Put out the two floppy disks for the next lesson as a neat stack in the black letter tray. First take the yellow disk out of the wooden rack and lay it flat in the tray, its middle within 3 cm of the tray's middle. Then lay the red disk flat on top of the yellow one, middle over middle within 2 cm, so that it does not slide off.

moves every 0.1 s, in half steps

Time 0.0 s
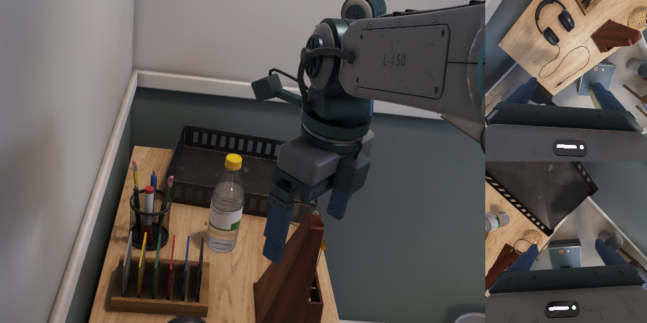C532 R570629516500600500569500573110e639607467 L532601373500600500568500573110e555512292

R504498500 L504496498
R504502500 L504502498
R504516500e498516502 L504516498e498512504
R502536500e498534502 L504536500e498528506
R502554500e500552502 L504552500e498544506
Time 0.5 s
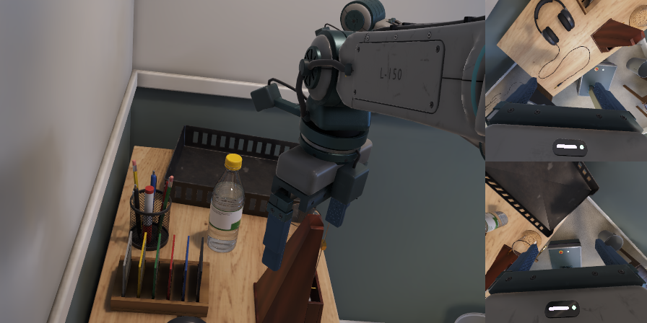C532 R570633516500600500569500573110e639610467 L532605373500600500569500573110e554514293

R502560500e500556502 L502560500e496550508
R502558500e500556502 L502558500e496550506
R504550500e498552502 L502548498e500552502
R504532500e496540504 L504530498e502542500
hold
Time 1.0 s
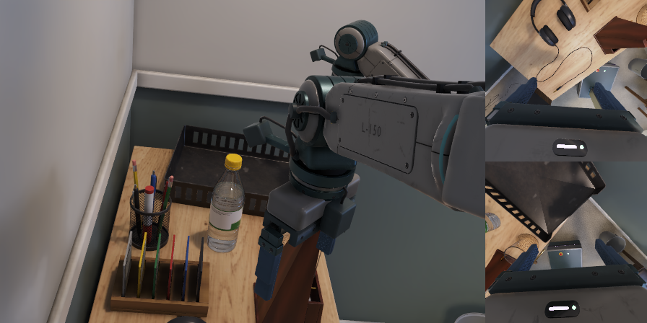C532 R570644516500600500569500573110e639621467 L532615373500600500568500573110e554525293

hold
hold
hold
hold
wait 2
L500498498500498502500
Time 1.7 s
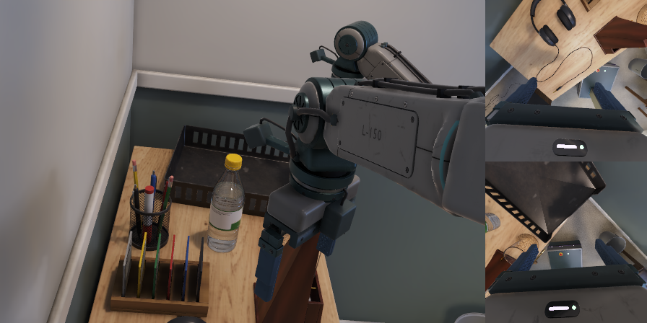C532 R570644516500600500569500573110e639622467 L532616373500600500568500573110e555527292

L494498496502496504500
L488498495504492508500
L480498495505488510500
L472500494507484514500
L466500494507480516500
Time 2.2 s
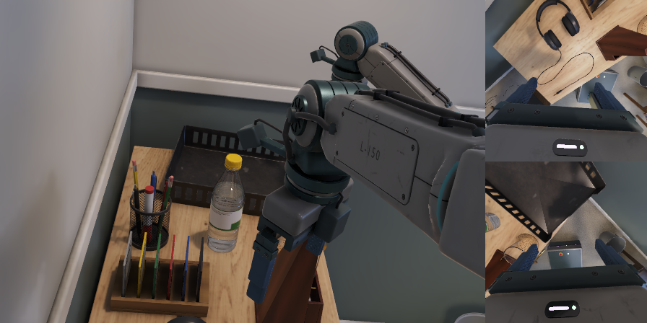C532 R570644516500600500569500573110e639622467 L528616373495600502564502577110e555535288

L462502498509476518500
L458502500511472519500e505616480
L456504506513468519500e507634486
L457504510515466519500e508652494
L457504514515464519500
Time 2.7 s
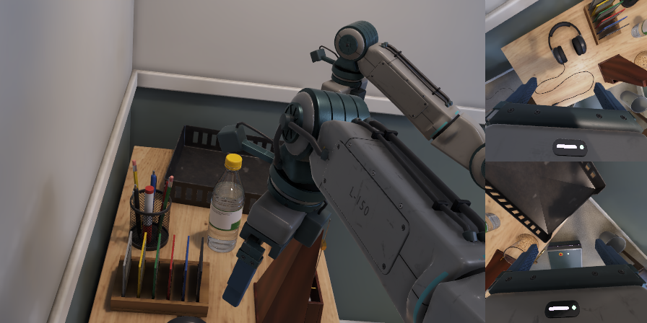C532 R570644516500600500569500573110e639622467 L520617373483598507549502587110e557561283

L459502520515462517500
L463500526515460517500
L468498532515462515500
L474496534515464513500
L478496533515466509500
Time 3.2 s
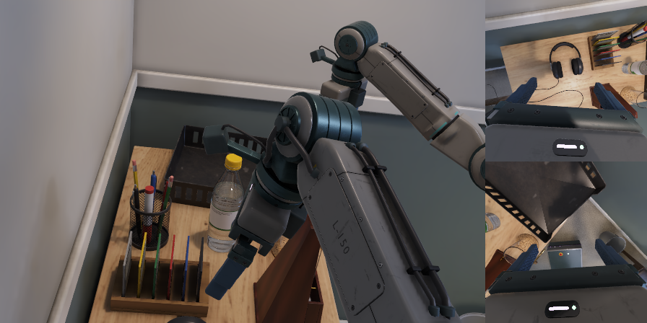C532 R570644516500600500569500573110e639622467 L510617379468594511521495598110e558590291

L486496531514470507500
L489494527512476505500
L493494520508482506500
L497494514506488504500
L500496506502492502500
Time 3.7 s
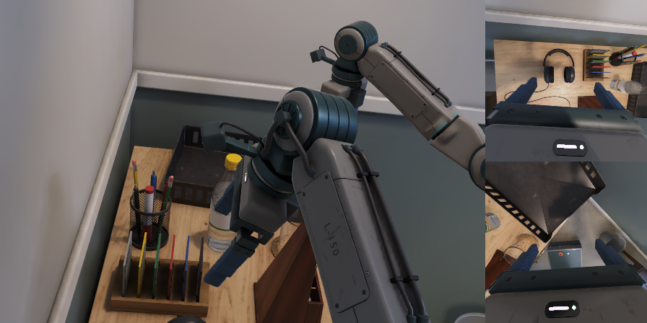C532 R570644516500600500569500573110e639622467 L507617385462592513504488599110e558604301

L502496502
hold
hold
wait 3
L506496500
L508494500
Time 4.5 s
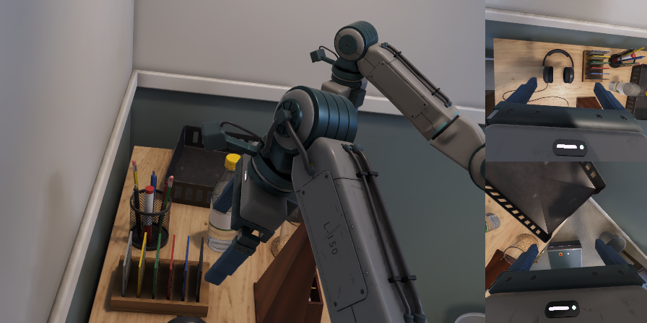C532 R570644516500600500569500573110e639622467 L507617385462592512502488599110e558605302

hold
hold
hold
hold
R512498505502500502500 L495502510
R523500511504500504500 L487510523498500502500
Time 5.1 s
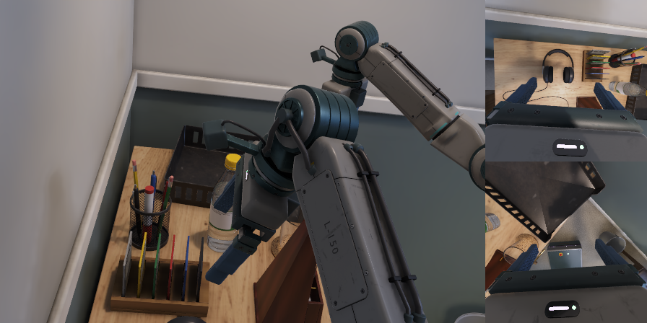C532 R570644516500600501569500573110e639622467 L507617385462592512502488599110e557605302

R543502522506500508500 L473526548498498502500
R560506531509500512500 L462538568494498502500
R576508542513500513500 L449550591492496500500
R589510549515500515500 L442560607490496501500
R599510553517500517500 L436568616490496501500
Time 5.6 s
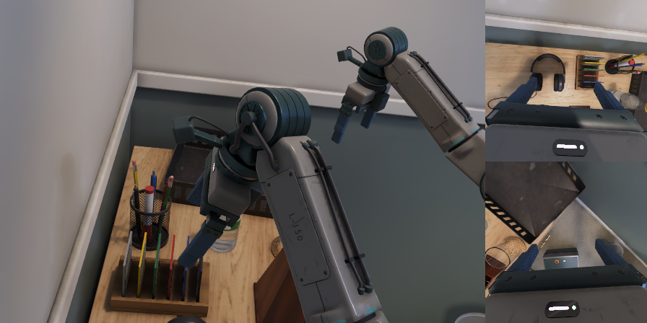C532 R584646524491599509568500573110e648632466 L497627401462592508500492600110e560628334

R605508554517500519500 L434572616490496501500
R605508552517500519500 L436576614490496499500
R601506550517500517500 L438580608490496499500
R591506547515500515500 L445578597492496496500
R580506542515500513500 L453572585494498496500
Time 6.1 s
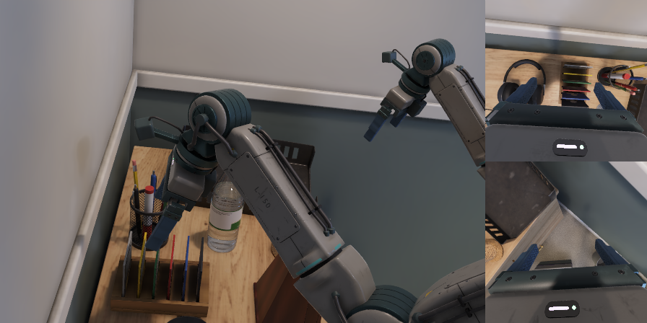C532 R604648534478595520568500573110e669644470 L483644424465593501497498600110e564633369

R562504531511500511500 L466558564
R545502520508500508500 L476542543498500498500
R527498511 L487524521
R512498503502500502500
R504498500
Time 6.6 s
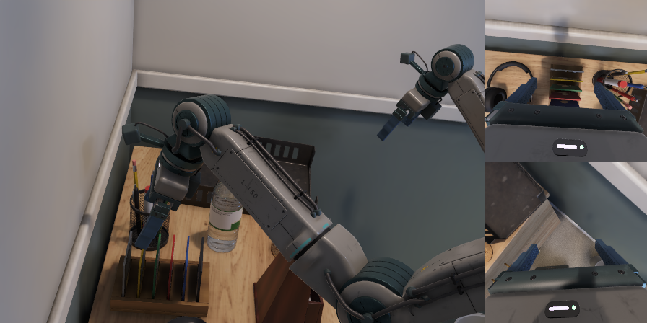C532 R611649538474593525568500573110e680648473 L479651432466594499497500600110e565630379

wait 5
R504496500
hold
hold
hold
L500510500500498500500
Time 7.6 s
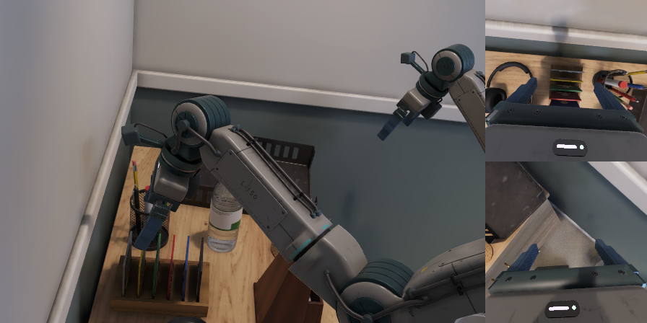C532 R611649538474593525568500573110e681648473 L479651432466594499497500600110e565631379

L500524500
L500544502
L502554502
L502560502
L502560504
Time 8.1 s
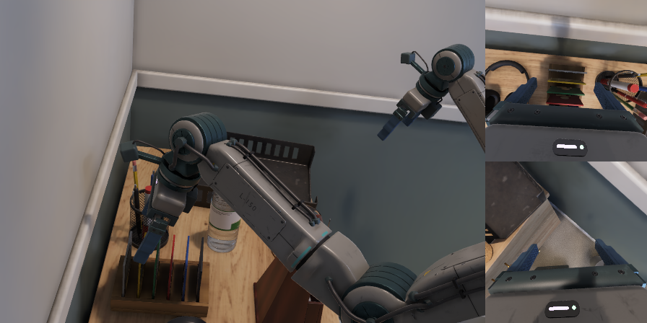C532 R611649538474593525568500573110e681648473 L479660432466594499496500600110e567632379

R502496498 L502554504
L502544502
L502528500
hold
hold
